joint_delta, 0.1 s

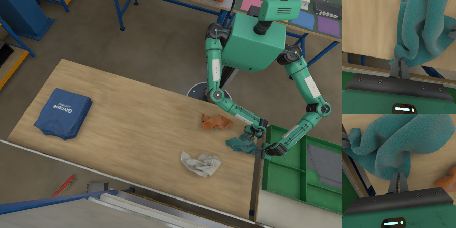R joints 65 -16 -95 62 62 -80 87, 515 238 844, 10 0 -100, -9 -100 -1, 4. L joints 62 50 -82 82 81 -70 -58, 627 334 842, 1 -14 -99, -100 -1 -1, 4. Torso joints 720. Base. Camera 1046 -323 2123, -38 -4 -93, -28 96 8

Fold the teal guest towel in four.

R499499500498499501499501 L499500500499500501499496 T527 B500500500
